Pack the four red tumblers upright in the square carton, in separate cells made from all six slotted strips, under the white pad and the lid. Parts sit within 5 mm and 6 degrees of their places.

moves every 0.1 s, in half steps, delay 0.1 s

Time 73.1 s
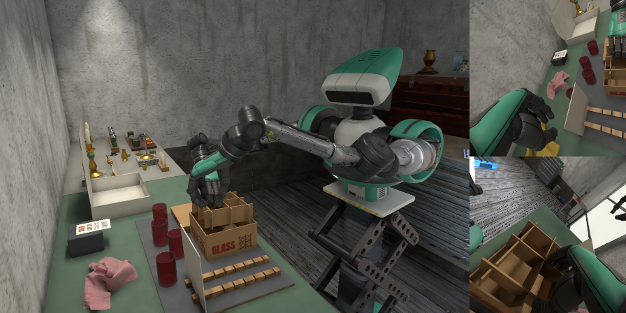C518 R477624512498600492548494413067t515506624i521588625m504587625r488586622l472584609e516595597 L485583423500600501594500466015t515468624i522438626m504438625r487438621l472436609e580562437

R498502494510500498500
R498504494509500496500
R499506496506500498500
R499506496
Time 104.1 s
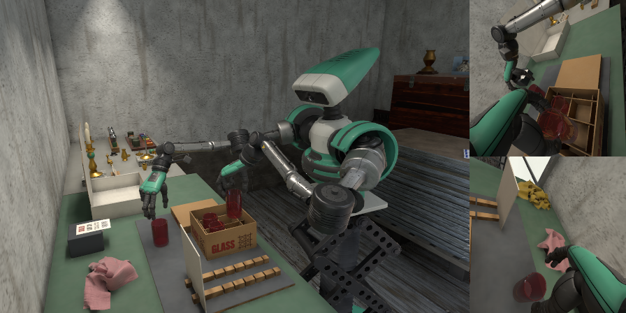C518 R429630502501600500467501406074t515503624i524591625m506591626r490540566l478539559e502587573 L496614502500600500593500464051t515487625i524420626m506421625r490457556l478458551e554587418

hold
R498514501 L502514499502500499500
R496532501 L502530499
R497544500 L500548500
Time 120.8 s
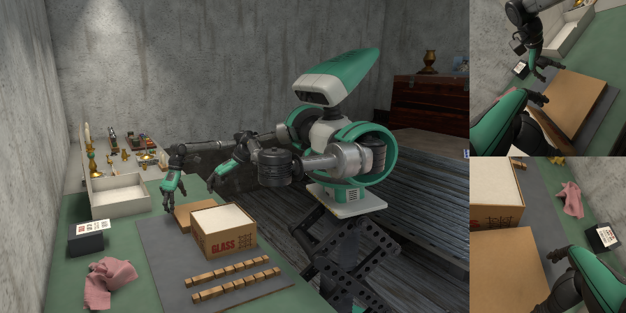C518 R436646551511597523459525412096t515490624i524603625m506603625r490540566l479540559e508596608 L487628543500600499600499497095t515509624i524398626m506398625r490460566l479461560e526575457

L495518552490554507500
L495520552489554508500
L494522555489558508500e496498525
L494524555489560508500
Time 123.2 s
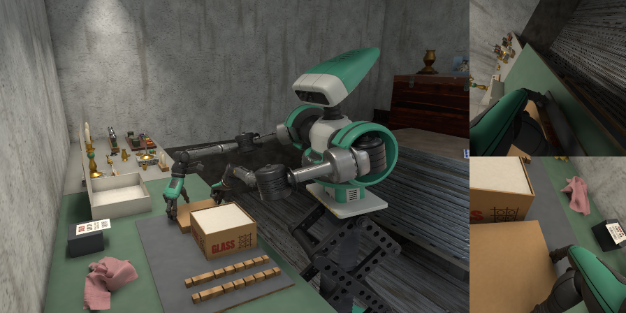C518 R439654552511597522459524412096t515490624i522606624m506603625r490540566l479540559e509598610 L481658566478597489534497406095t518509624i524398626m507398625r490460566l479461560e526592470

R504466502i502495502 L496464498t495499500m498500500
R503446500i502494502 L496444498
R503428500i502493502 L495428496t494500500
R504420502i502492502 L497418495t494500500
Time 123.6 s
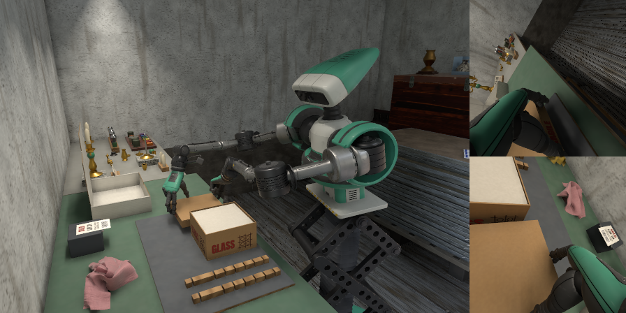C518 R439647552511597522459524412096t515491624i523607624m506603625r490540566l479540559e509596611 L481651566478597489534498406095t518508624i524398626m507398625r490460566l479461560e526589469

R504416502 L498414497t493500500e494456492
R503420500i503492502 L496416498t492501499e495456493
R503432500i503492503 L495430496500500500500m498501500e497464495
R503448500i503492503 L495448496t492501499
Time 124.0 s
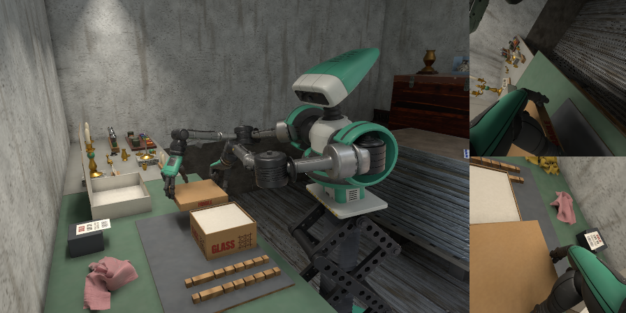C518 R439628552511597521458524412096t515491624i523605624m506603625r490540566l479540559e507590612 L481632566478597489535498406095t518508624i524398626m507398625r490460566l479461560e525580467

R504470502i503491503 L495470496t491500499
Ri503489503
L495496496t491500499
Lt490500499
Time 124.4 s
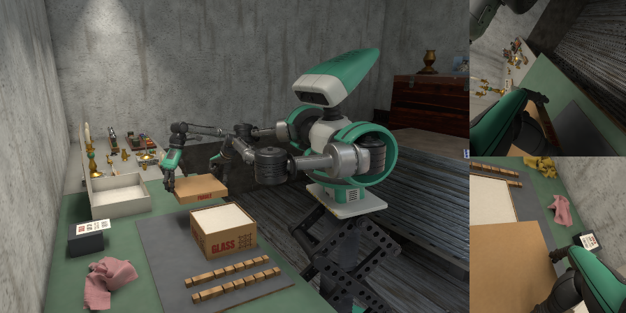C518 R438623552511597521458524412096t515491624i523604625m506603625r490540566l479540559e507588611 L481627566478597490534498406095t517508624i524398626m507398625r490460566l479461560e524577467

R508500497i503490503 L495498493
R515500480 L503498476m498501500
R523500460 L514496454t490500499
R533500436e492498479 L524496430t489500499
R540500421502498496500 L530496413500502500500m497501500
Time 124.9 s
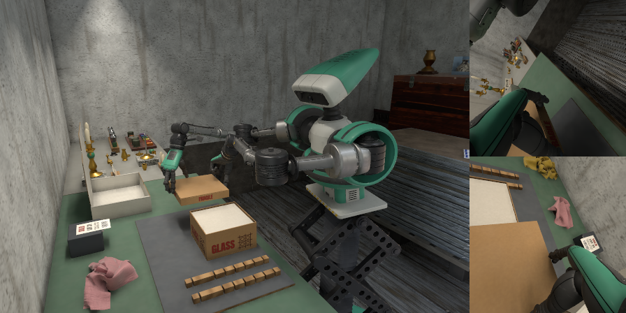C518 R440623548511597521458524412096t515491624i523603625m506603625r490540566l479540559e506588610 L483627562478597490535498406095t517508624i524398626m507398625r490460566l479461560e525577462

R544500413 L534496406
R546504412i504491502 L536498404499502498500
R548504411500498497500 L536498404t490499499e546494412
R547506414 L535500407499500498500e553494415
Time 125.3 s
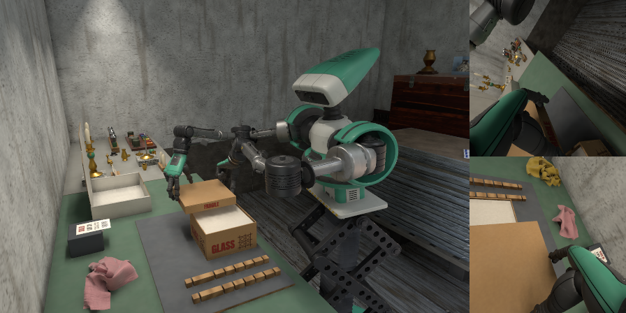C518 R448623530512597522458525413096t515491624i523603625m506603625r490540566l479540559e504588602 L491626543478597491534498406095t516508624i524398626m506398625r490460566l479461560e531578443

R540510428500498497500 L528506425e546498434
R529512451 L518510446499502498500t490499499
R517510476 L507506471
Lm499501501
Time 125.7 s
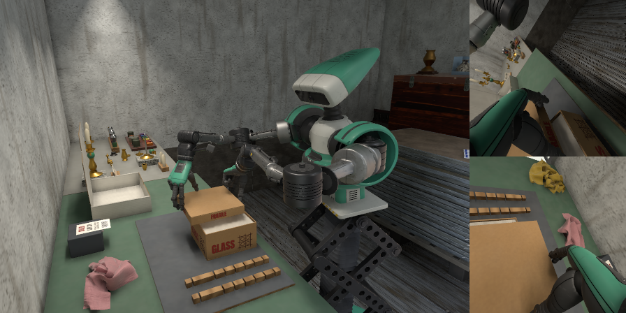C518 R455625515513597522457525413096t515491624i524603625m506603625r490540566l479540559e502589594 L498628528479597491533498406095t515508624i524398626m505398625r490460566l479461560e541577429

R507502500
hold
Ri503490502 Lm499501500
L497498495
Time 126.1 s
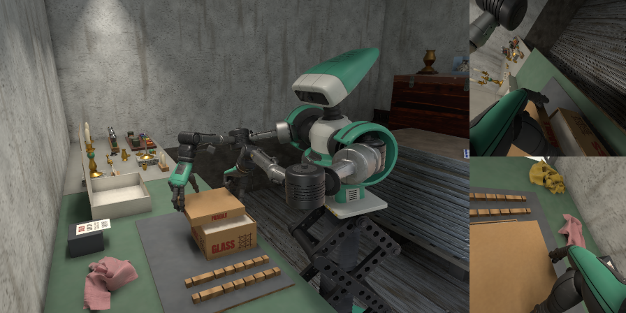C518 R455625514514597521457525413096t515491624i524603625m506603625r490540566l479540559e502589593 L498628527480598491533498406095t515509624i524398626m506398626r490460566l479461560e541577428

R512506496499496496500i503490503 L500500493499500498500
R517510493499496491500 L505502489497500495500t490498499m499501500
R524516488498496490500 L511502488494500492500
R527520486496496488500i503489503 L516502484493500490500m499501500
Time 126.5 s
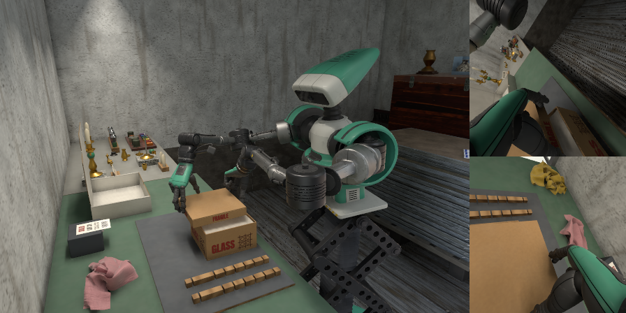C518 R456626513516597521458525413096t515491624i524604625m506603625r490540566l479540559e502590593 L499628526482598490534496406095t515509624i524398626m506398626r490460566l479461560e542577428

R529520485496494488500 L517502483496500491500t489497499
R531516485496494488500 L519502485497500492500
R532510487i503491502 L519502485
R533504492 L520500486t490497499
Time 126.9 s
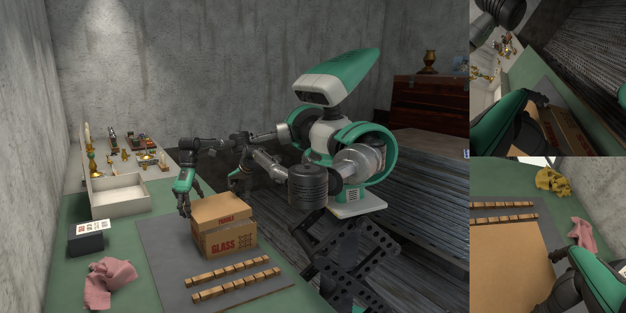C518 R460629510522596518460526412096t515491624i524602626m506603625r490540566l479540559e503593592 L503629524489598487534491406095t515508624i524398626m507398625r490460566l479461560e543577426

R533502492 L521500488t490496500
R531502493i503491502 L519502489t490496500
R524504496502496503500i503491502e500496507 L513508491501502504500
R518504497503496508500 L505514494501502509500m499501500
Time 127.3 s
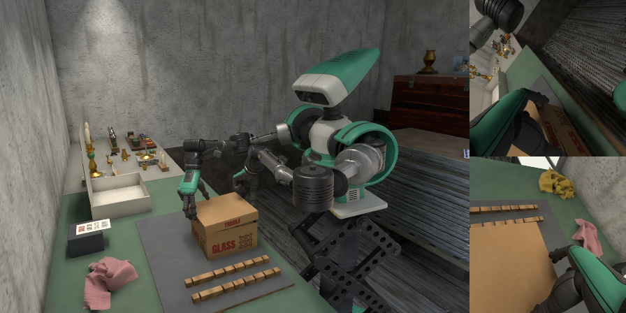C518 R466630508523596517461526412096t515491624i524602625m506603625r490540566l479540559e503594593 L509630521490599486534491406092t515505625i524398626m506398625r490460566l479461560e545577424

R513504498505496511500 L502516496502502513500t490498499
R512506499505498511500 L500518497502500513500
R507510500506496508500 L496522498502500510500
R506516501503496505500 L493524500503502508500
